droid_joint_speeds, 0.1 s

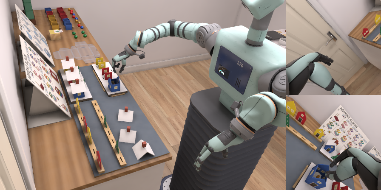R joints -2 75 1 123 67 -76 69, 415 -419 145, 8 -2 -100, 98 -19 8, 6, tips 13 26 105, 13 53 105, 6 36 62. L joints 69 104 -56 133 98 -74 77, 404 315 285, 0 0 -100, -100 0 0, 81, tips 13 10 103, 18 -89 104, 3 -90 105. Torso joints 319. Base. Camera 813 633 849, -37 -70 -60, -91 41 8

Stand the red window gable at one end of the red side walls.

[1.14, -0.28, -0.74, 0.11, 0.16, -0.93, 0.68, 0.93, 0.000, 0.000, 0.000, 0.000, 0.000, 0.000, 0.000, 0.000, 0.000, 0.03, 0.02, 0.02, 0.00, 0.06, -0.03, -0.01, 0.00, 0.000, 0.000, 0.000, 0.000, 0.000, 0.000, 0.000, 0.000, 0.000, -0.013, 0.000, 0.000, 0.00]
